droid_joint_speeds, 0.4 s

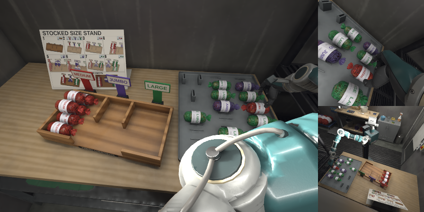R joints 59 138 -113 87 140 -15 -25, -3 -735 914, -1 0 -100, 52 -86 -1, 40, tips 15 9 125, 15 85 126, 6 44 74, -10 40 66, -21 39 59. Torso joints 692. Base. Head -55 48. Camera 93 -71 1412, 38 -54 -74, -82 -57 0

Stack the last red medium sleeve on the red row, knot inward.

[0.08, -0.05, -0.09, -0.02, -0.02, 0.07, 0.00, 0.58, 0.000, 0.000, 0.000, 0.000, 0.000, 0.000, 0.000, 0.000, 0.000, 0.000, 0.000, 0.000, 0.000, 0.000, 0.000, 0.000, 0.000, 0.000, 0.000, 0.00, 0.00]
